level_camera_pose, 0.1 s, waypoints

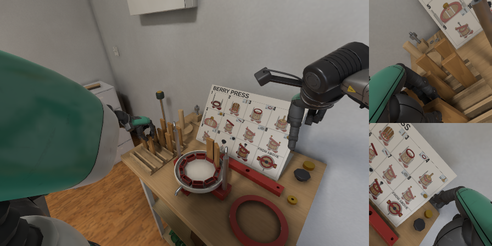R 259 287 359, 0 100 0, 48 0 88, 96, tips 15 -12 123, 23 106 124, 6 106 125, -10 40 66, -21 39 60. L -209 459 615, 9 99 12, -68 15 -72, 10, tips 15 -33 125, 24 -57 126, 6 -58 125, -10 -40 66, -21 -39 60. Base. Camera 580, -5 54 84, 100 10 0
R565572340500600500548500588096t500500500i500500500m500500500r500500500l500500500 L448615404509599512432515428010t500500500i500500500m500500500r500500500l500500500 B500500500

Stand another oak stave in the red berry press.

R565572340500600500547500588096l501499501 L448614404509599512432515428000t502480493i498508496m500506496l500499499
